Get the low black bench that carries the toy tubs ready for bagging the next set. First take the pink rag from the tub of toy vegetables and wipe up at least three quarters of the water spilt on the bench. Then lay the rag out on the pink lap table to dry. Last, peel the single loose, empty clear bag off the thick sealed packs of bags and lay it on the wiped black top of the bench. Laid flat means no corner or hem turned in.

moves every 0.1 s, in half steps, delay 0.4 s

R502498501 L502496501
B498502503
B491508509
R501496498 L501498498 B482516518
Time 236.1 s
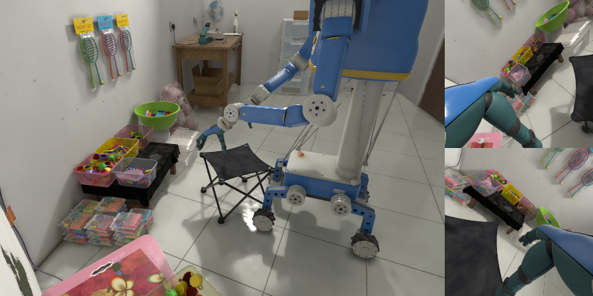C529 R534656608500600500406500534096t515488623i521606624m504606625e618575647 L497644513500600500594500466096t515512623i521394624m504394625e589578461

B473524527
B466530535
B459535541
B453539547
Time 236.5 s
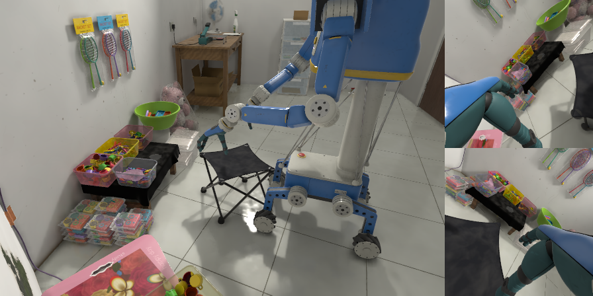C529 R534657604500600499405501532096t515488623i521606624m504606625e618575646 L499643508501600499595499468096t515512623i521394624m504394625e591578459

B450541550
B449542552
B449542551
B450541550
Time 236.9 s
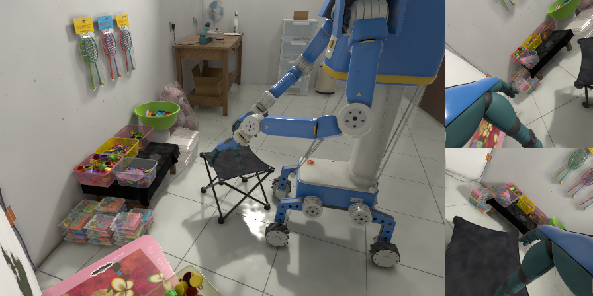C529 R539657575500600500402500521096t515488623i521606624m504606625e618575627 L515644475501600500598499479096t515512623i521394624m504394625e609578439

B455537546
B460533541
B467528534
B475522526
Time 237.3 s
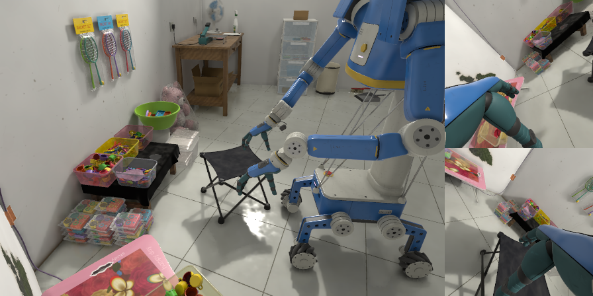C529 R553656531500600500400500505096t515488623i521606624m504606625e622575593 L546644429500600501600500495096t515512623i521394624m504394625e649578407

B484514516
B493507508
B503501503
B512498504
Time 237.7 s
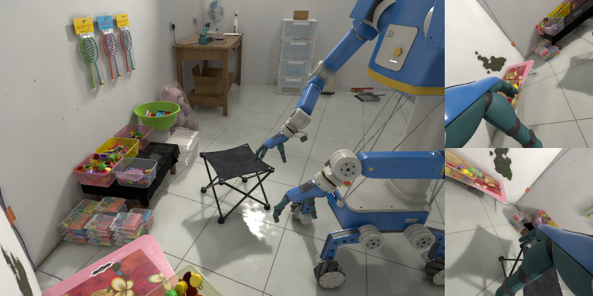C529 R565656506500600501400500494096t515488623i521606624m504606625e628575575 L569644404500600501600500506096t515512623i521394624m504394625e673578392

B521497508
B530496513
B538495516
B546495519
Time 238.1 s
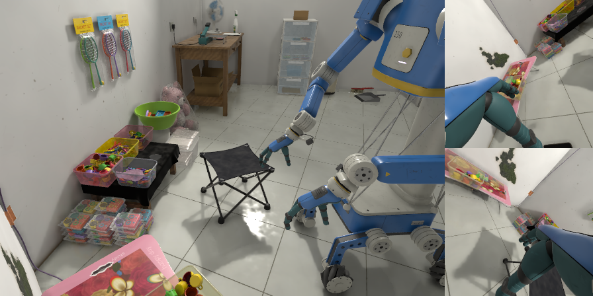C529 R566656503500600500400500493096t515488623i521606624m504606625e628575573 L571643401500600500600500507096t515512623i521394624m504394625e676578391

B553494522
B559493525
B564493527
B568493528
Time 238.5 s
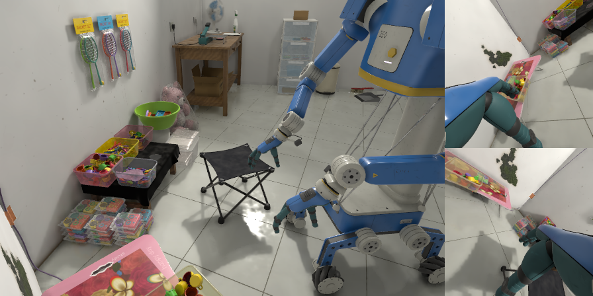C529 R551656499500600500401500489096t515488623i521606624m504606625e613575572 L561644397500600500599500511096t515512623i521394624m504394625e667578391

B570493529
B570492530
B572492531
B571492530
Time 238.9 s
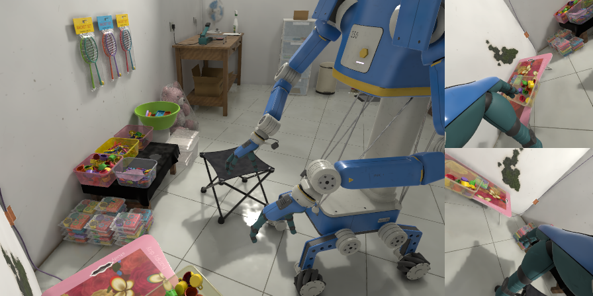C529 R522656488500600500402500480096t515488623i521606624m504606625e574575565 L540643387500600500598500520096t515512623i521394624m504394625e645578390

B568493528
B565493527
B559494525
B555494524
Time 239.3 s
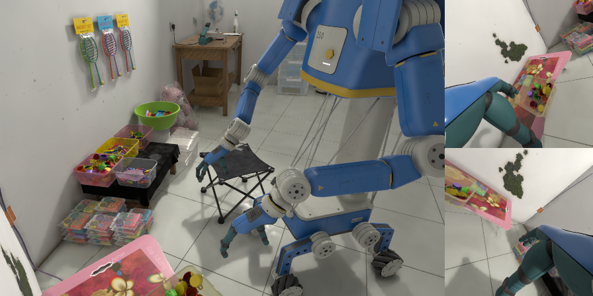C529 R496656476500600500404500473096t515488623i521606624m504606625e546575558 L522644377500600500596500527096t515512623i521394624m504394625e629578388

B548495521
B540495517
B532496513
B524497510
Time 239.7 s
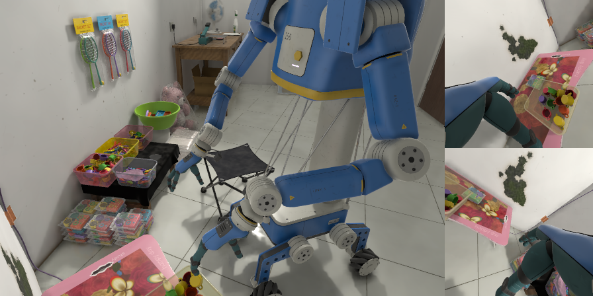C529 R471656461500600500406500465096t515488623i521606624m504606625e514575547 L504644365500600500594500535096t515512623i521394624m504394625e610578385

B514498506
hold
hold
hold
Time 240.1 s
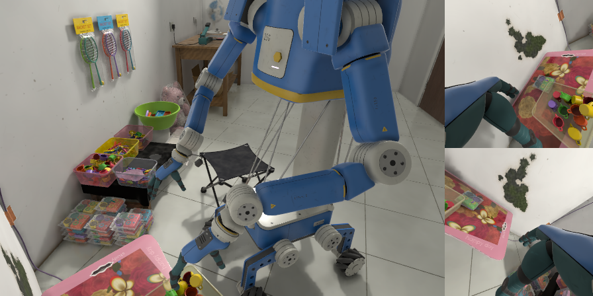C529 R456657452500600500408500461096t515488623i521606624m504606625e493575539 L494644357500600500592500539096t515512623i521394624m504394625e597578381

hold
hold
hold
hold
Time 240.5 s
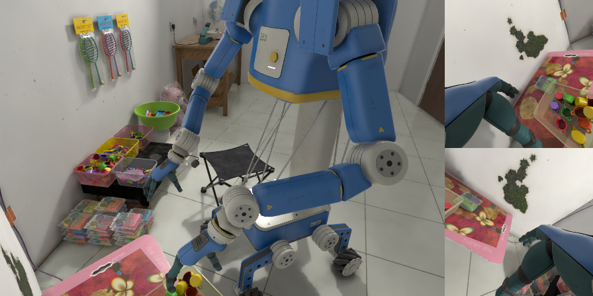C529 R454656450500600500408500460096t515488623i521606624m504606625e489575537 L493643356500600500592500540096t515512623i521394624m504394625e595578381

hold
hold
hold
Re498506503 Le501506498
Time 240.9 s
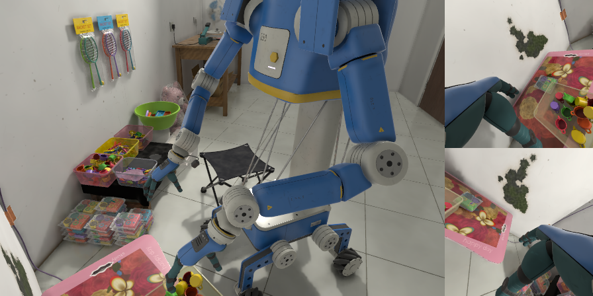C529 R454656450500600500408500460096t515488623i521606624m504606625e489575537 L493644356500600500592500540096t515512623i521394624m504394625e595578381

hold
Re496512507 L502496501e503514495
Re494512506 Le503514495
R502496501e493516507 L502496501e503518495
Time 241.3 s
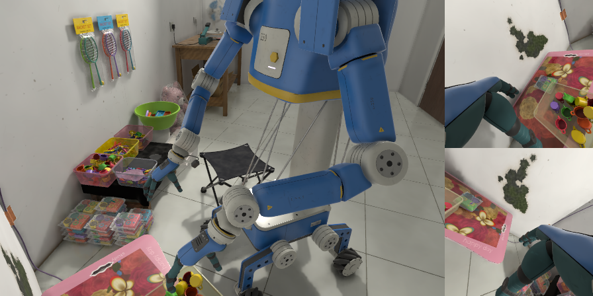C529 R454656450500600500408500460096t515488623i521606624m504606625e489575537 L493644356500600500592500540096t515512623i521394624m504394625e595578381

Re493516507 Le503518495
Re493520507 Le503520492
Re493520507 Le503522492
Re493522507 Le503524492
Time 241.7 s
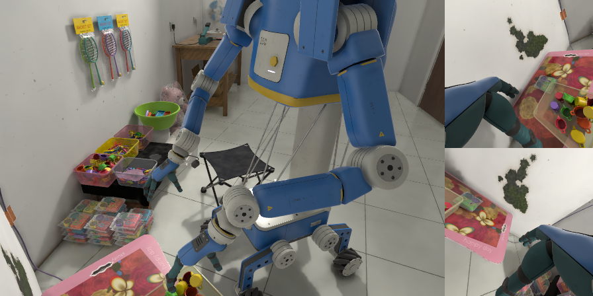C529 R454656450500600500408500460096t515488623i521606624m504606625e489578538 L493644356500600500592500540096t515512623i521394624m504394625e596581380

R500496500e490524508 Le503526492
Re490526508 Le504528490
Re490528508 Le502530489
Re490530508 Le502532489
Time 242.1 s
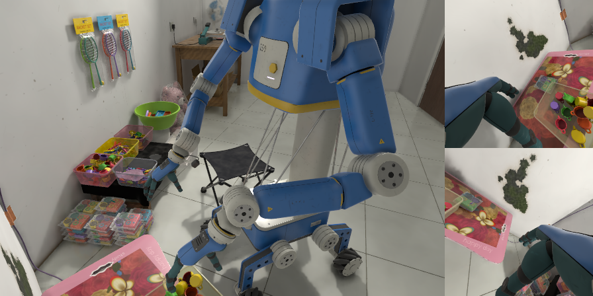C529 R454656451500600500408500460096t515488623i521606624m504606625e487581540 L493643356500600500592500540096t515512623i521394624m504394625e596584379

Re489530507 Le500534488
Re489532507 Le501534487
Re489532507 Le500534486
Re489532507 Le498536487
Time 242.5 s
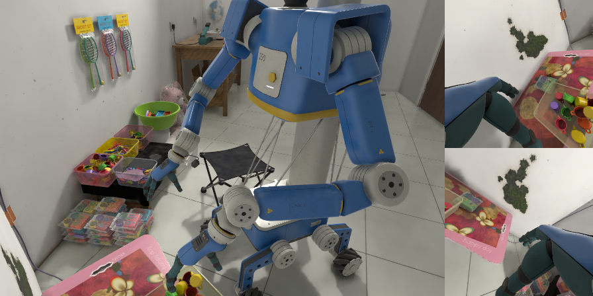C529 R454656450500600500408500460096t515488623i521606624m504606625e485588542 L493643356500600500592500540096t515512623i521394624m504394625e597592377

Re488532504 Le498536487
Re488534504 Le497536486
Re488534504 Le495536485
Re486534503 Le495536485
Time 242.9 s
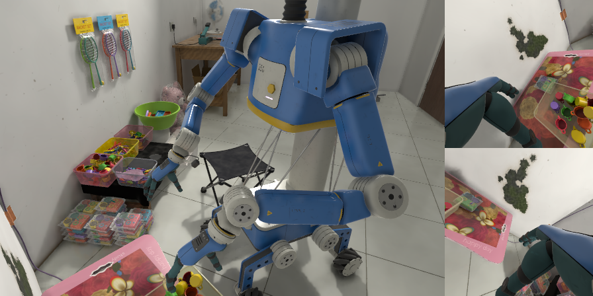C529 R454656450500600500408500460096t515488623i521606624m504606625e484593543 L493643356500600500592500540096t515512623i521394624m504394625e598597375

Re487534502 Le493536484
Re487534502 Le493536484
Re487534502 Le492534483
Re487534499 Le491536485
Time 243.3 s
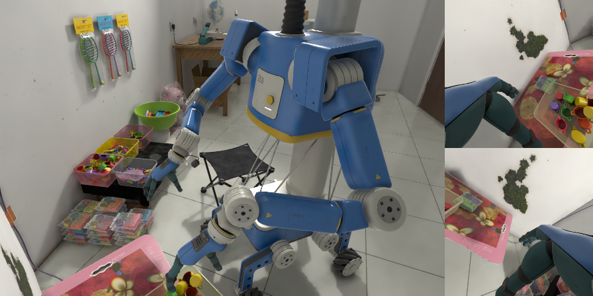C529 R454656450500600500408500460096t515488623i521606624m504606625e481601545 L493643356500600500592500540096t515512623i521394624m504394625e597606371

Re487532499 Le491534485
Re487532499 Le491534485
Re486532496 Le489532484
Re486532496 Le486534484
